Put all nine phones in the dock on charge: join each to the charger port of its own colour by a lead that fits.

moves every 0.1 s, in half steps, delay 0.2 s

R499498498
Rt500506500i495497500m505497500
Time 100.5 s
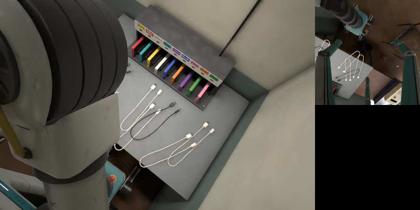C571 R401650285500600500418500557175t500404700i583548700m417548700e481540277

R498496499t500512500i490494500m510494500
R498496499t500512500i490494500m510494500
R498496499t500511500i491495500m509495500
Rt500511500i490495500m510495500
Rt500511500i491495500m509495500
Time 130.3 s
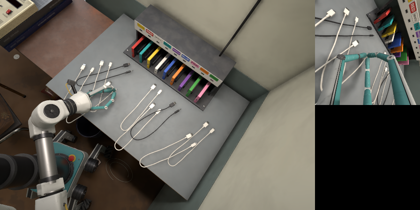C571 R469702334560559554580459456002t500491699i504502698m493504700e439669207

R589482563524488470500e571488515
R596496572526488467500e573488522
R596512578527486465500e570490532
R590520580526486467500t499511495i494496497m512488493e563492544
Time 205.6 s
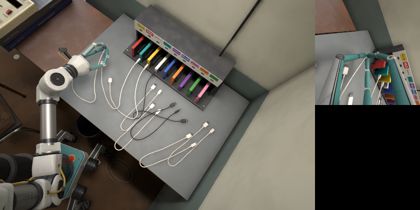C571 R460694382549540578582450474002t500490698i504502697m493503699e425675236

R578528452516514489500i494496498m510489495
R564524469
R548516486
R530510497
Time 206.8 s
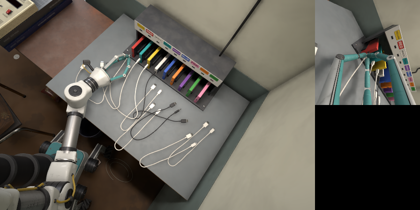C571 R482700374562524575573447457002t500490698i504502698m493503699e432675231

R502496506496500507500
R502494508497500509500
R502494508495500510500
R502494508
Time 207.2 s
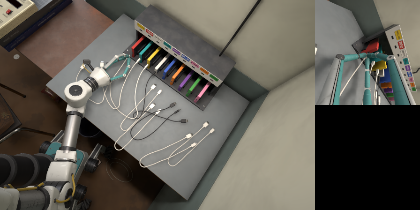C571 R482700375561527575574448458002t500490698i504502698m493503699e432675232

R504496505t499511496i496496498m511489495
R504498505
R503498503
R503500503
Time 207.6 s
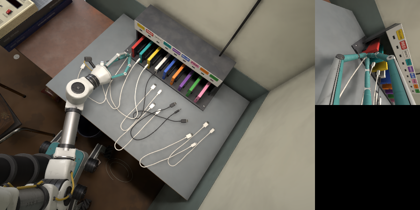C571 R483700376560530574576450459002t500490698i504502698m493503699e431675233

R503500503
hold
R501498502
R501498502498500501500
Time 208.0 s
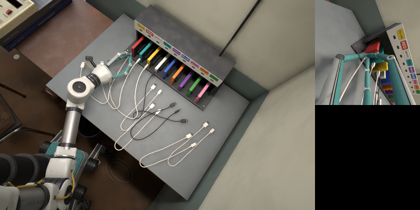C571 R484700377560530574576450459002t500490698i504501698m493503699e432675234

R501498502497500503500
R501496504495500504500
R501496504493500506500t499512496m512488494
R504494505492500507500t499514495i493495497m514486492
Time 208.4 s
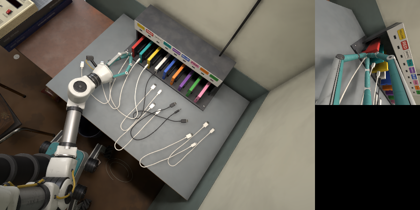C571 R484700377560532574577450459002t500490698i504501698m493503699e432675235

R504494507490500507500t499515494i491494496m515485491
R504494507490500507500t499516494i490493496m516485491
R505494509491500505500t499515494
R507492510491502505500t499514495i491494496m515485492
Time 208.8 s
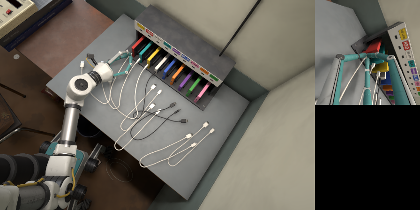C571 R484700377558536573578451461001t500491698i504501698m493503699e432675236

R508492512492500507500
R510494514492500507500
R511496516493500504500
hold
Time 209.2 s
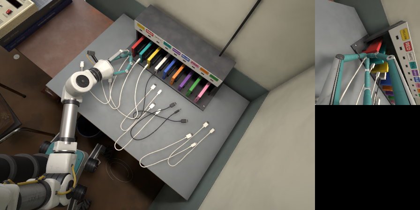C571 R485699378557542570580452463001t500491698i503501697m493503698e433675238

Rt499514495i494495498
R507500510498500501500
Rt499514495i496496499
Rt499514495
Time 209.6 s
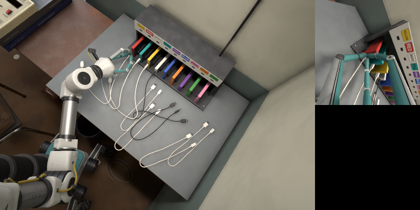C571 R485699378556545569581453465000t500491698i501500696m492502699e434675240

Rt499514495m517486491
hold
hold
R504502505503500497500
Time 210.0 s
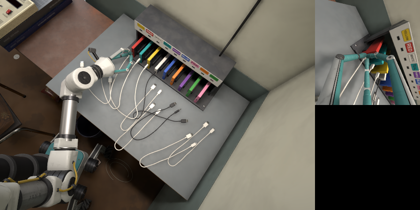C571 R485699378556546569581453465000t500491698i501500696m492502698e434675240

R502504501505500496500
hold
hold
hold
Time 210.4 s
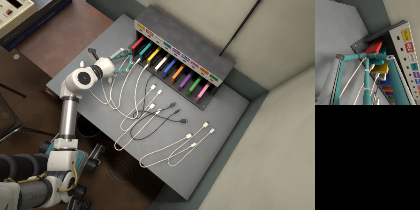C571 R485699378556545570581453465000t500491698i502500697m492502698e434675240

R501498504
hold
Rt499514495i497497499m518486491
Rt499514495i496497499m519485490
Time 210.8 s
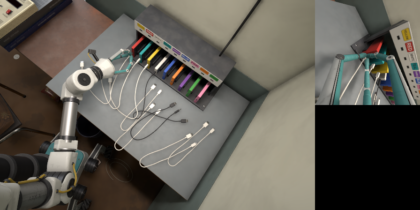C571 R485700378556544570581453465000t500491698i502500697m492502698e433675239

R504496505t499515495m518485491
Rt499515494
R506494507498500501500t499515494i496496498
R507494508t499514494m518485490
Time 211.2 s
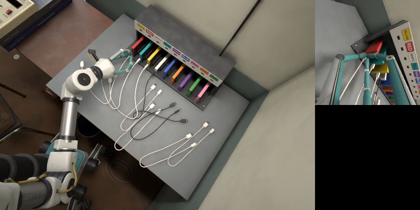C571 R485700378556544570581453465000t500491698i501500697m492502699e433675239

R507494510499500502500t499514495
R507496510t499514495
R507496510498502501500t499514495
Rt499514495
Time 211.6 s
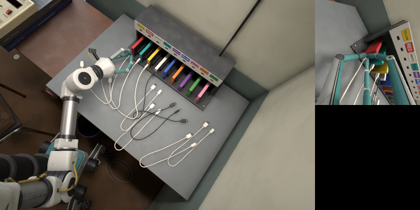C571 R485699379556545569581453465000t500491697i501500696m491502698e434675240

Rt499514495i497496499
Rt499514495m520486490
Rt499514495
Rt499514495
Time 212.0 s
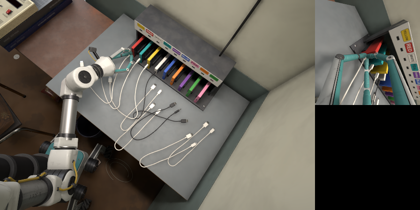C571 R486699379556546569581453465000t500491697i501500697m491502698e434675241

Rt499514495m520486490
Rt499514495
Rt499514495
Rt499514495
Rt499513496i497497499m519487491
R503502503502500499500t499511497i499498500m518488492
R501502502t499510497i500498500m517489492
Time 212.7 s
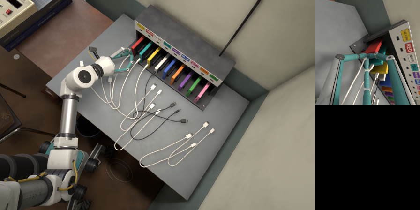C571 R486699379556546569581453465000t500491697i501500697m491502698e434675241

R500504500503500497500t499510497m516489493
R500504500t499507498i500499500m512491495
R500504500503500497500t500502500m504497499
Rt500499500i500501500m499500500
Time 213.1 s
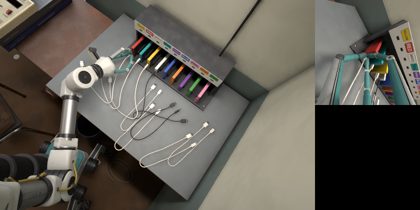C571 R486699379556545569581453465001t500491697i502501698m491502698e433675240

Ri501501500m499500500
Rt500499500i502501500m499500500
Rt500498500i503501500m499501500
R498496499t500494500i507504500m496503499
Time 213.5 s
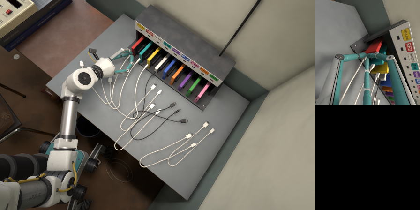C571 R486700379557544569580453464004t500489698i503502698m489504699e433675240

Rt500492501i510506501m495504500
Ri509506501
Rt500499501m499503501
Ri505503502
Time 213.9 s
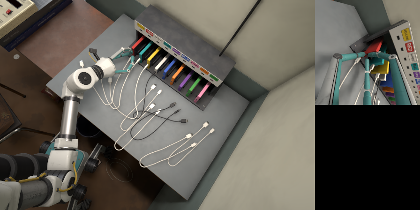C571 R486699379557544570580453464018t500482699i511506698m485507699e433675240

Ri505503502
R498496499i505503502
R494498493504500499500t500499500i506504502
R490502486509498495500
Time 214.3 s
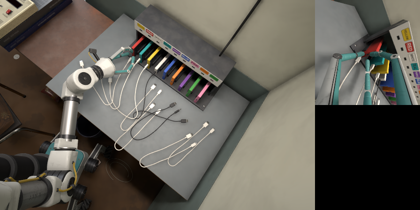C571 R486700379557544570580453464021t500482699i513507698m485509699e433675240

R483510476516498491500i506504502
R476518469521498487500m499500500e480500447
R474522468521498487500i499499500
R476522474520496490500i497498499
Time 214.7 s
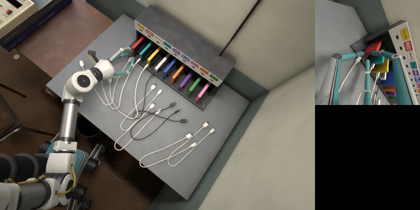C571 R485700377557540571580452463026t500481699i518511700m485509699e431675237

R480518481515496494500
R486512487509496495500
R490506493505498496500
hold
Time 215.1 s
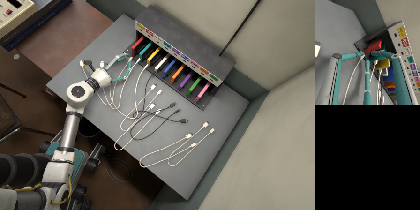C571 R481703373559528576577452458025t500481699i517510700m484509699e429675229

hold
hold
hold
hold
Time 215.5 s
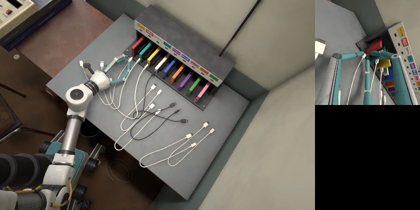C571 R481703373558526577577452458025t500481699i517510700m484509699e430675229

hold
hold
hold
hold
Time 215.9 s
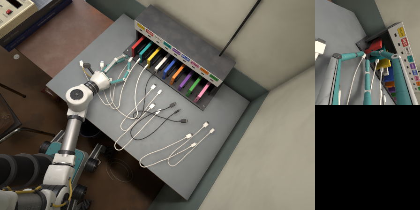C571 R481703373558526577577452458025t500481699i517510700m484509699e430675229

hold
hold
hold
hold
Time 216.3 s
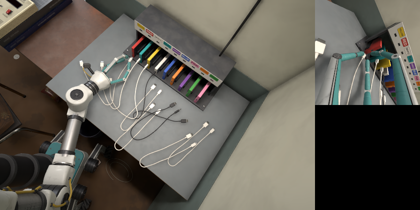C571 R481703373558526577577452458025t500481699i517510700m484509699e430675229

hold
hold
R502496501495500504500t500501500i498499500m502499500
R505496503490498507500t500504499i494497498m506497498
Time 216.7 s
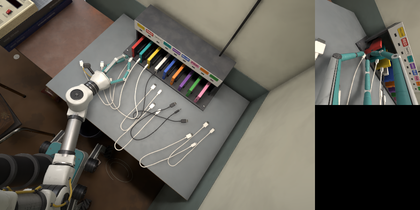C571 R481703373558526577577452458025t500481699i517510700m484509699e430675229

R510494507483496513500t500501500i499499500m501499500
R511496509476494517500t500503499i496497499m504498499
R510498514470492519500t500499501i502501501m498501501
R508502514468492520500
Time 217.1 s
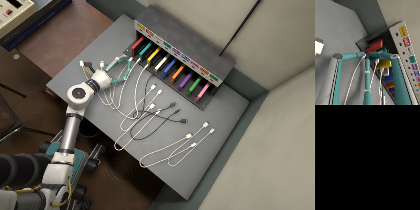C571 R482703373556533576579453461018t500484699i513508699m487507699e430675230

R508506514470492519500
R504510513476492517500
R503510510
R500508506492498507500t500503500i498499500m502499500
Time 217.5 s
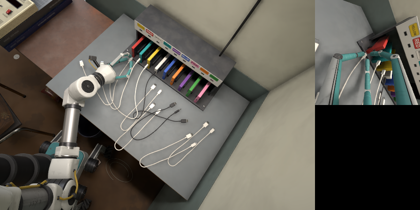C571 R484705375550548572585456471020t500483700i514508699m486508699e436675234

R501508502t500505500i496498500m504498500
R499504498498500501500t500505500
Rt500502499
Rt500505498i495497498m506497498
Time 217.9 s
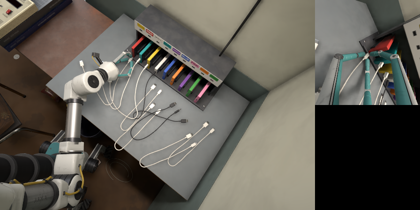C571 R484707376546556569588459475014t500487700i512507699m488507699e439674237

hold
Rm505496498
hold
hold
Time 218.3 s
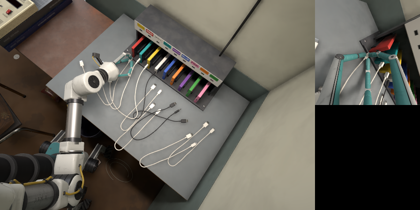C571 R484708376546556569588459476008t500489699i507504698m490508699e439674237

R494496495498500501500
R491496492496500501500
R485494486493498504500
R482494480491498505500
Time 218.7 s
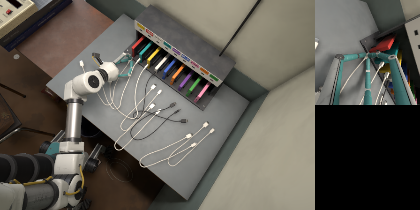C571 R484708376545557569588459476008t500488699i507504697m490508699e439674237

R479494477490498507500
R476496476490498507500
R477498480490498507500
R480502483491498505500
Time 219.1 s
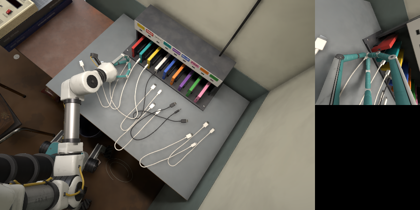C571 R481707372543562566590461479008t500488699i507504697m490508699e440674235

R486502487
R491502492496500501500
Rt500502500i502501501m502497499
R496500499498500501500t500498501i505503502m498499500
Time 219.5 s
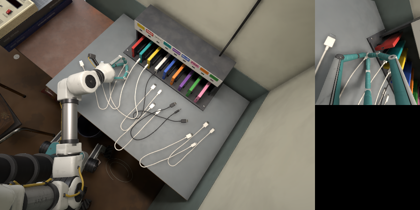C571 R479708370541565564591462481008t500488699i507504697m490508699e440674235

Rt500495501i508504502m495501501
Rt500495500m495501500
R498498499t500495500
Rt500495500i501501500
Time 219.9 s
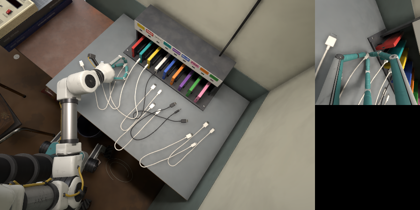C571 R478708370541566564591462481017t500486699i514508700m487508700e440674235

Rt500495501m498500501
hold
Rt500496501
Rt500496501m498500500
R498498499
R498494499
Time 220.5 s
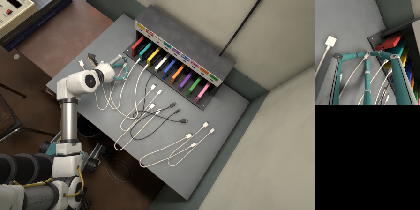C571 R478708370540566564591462481021t500483699i515508700m485508699e440674235

R498488499t500496502
R498482499
R498474501m501500500e511498503
R498468499501500502500t500502499i499500500e513498502
R496464495502500506500t500504499e514498498
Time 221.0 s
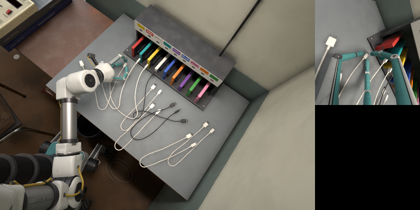C571 R478707370540566564591462481024t500479701i515508700m484508699e440674235

R496462487504500513500m501500500
R492458473507500523500
R486458458509500531500
R482468453507498531500i501500500
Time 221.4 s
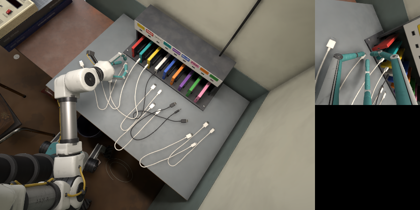C571 R478702369537567565592467481020t500483700i514508700m485508699e441674235

R483480457508498527500
R486496467
R489504478
hold
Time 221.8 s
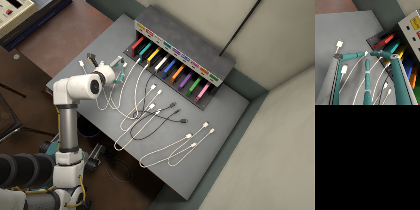C571 R475697363526569568596483480020t500483700i514508700m486508699e442673229

R496502493501500502500
R497500497
hold
hold
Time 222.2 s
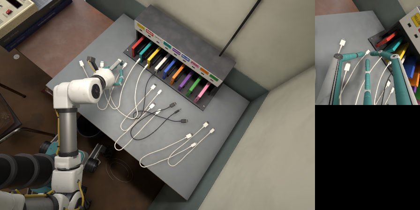C571 R474698361524569569597485480020t500483700i515508700m486508699e442673225

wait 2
R504500507500498500500t500506500i496497500m504498500
R511504517499496498500e525496515
R520510532499494498500i496498500m504498500e536496525
R524516541499492498500t500504499i495498499m504497499
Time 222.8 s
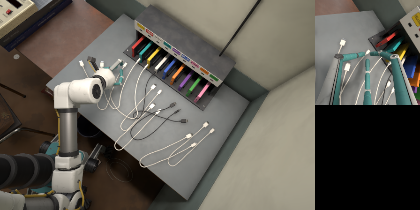C571 R475699362524569569597485481013t500488700i512506700m489507699e443673226

R524526541500492500500t500500499i499500500m501499500
R521534536500490500500t500499500
R515534523
R508530512500494500500
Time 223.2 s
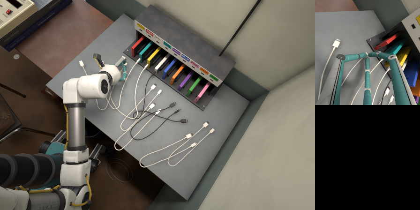C571 R478702367522569569598485485007t500490699i509505699m491505699e447672229

R502524506500496500500
R499518502
R498510501
hold
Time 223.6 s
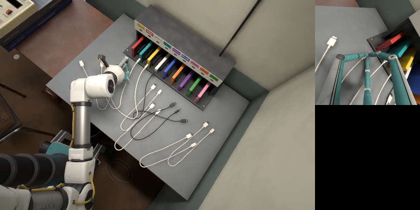C571 R480708370519569570598485488009t500489700i509506699m491505699e450672231

hold
hold
R498502501497500497500t500497500i502501500m497502500
R496500501496500493500t500496500
R492500502495500491500
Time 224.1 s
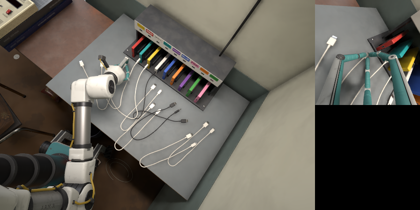C571 R480708370519569570598485488009t500489699i510506699m490506699e450672231

R488500503495500489500t500496501
R488502503495500483500m500500501
R488502501496502478500m500499501
R488502501498502473500
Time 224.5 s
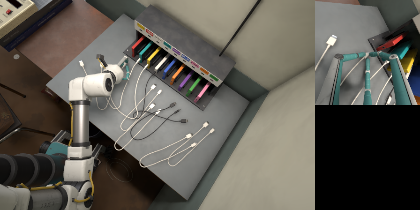C571 R479708370523570568597479489015t500485699i511507699m489508699e448672233

R489502499502502472500m499499500
R489504497507500475500t500501500e474504483
R488506495512500478500e474502474
hold
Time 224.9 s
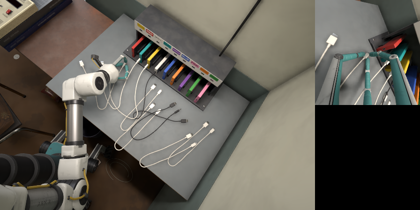C571 R478708371532567567594467488014t500485700i511507699m489507700e444673233

Rt500500501
hold
Rt500502501i498499500m503498500
R499502498t500505500i496497500m505497500
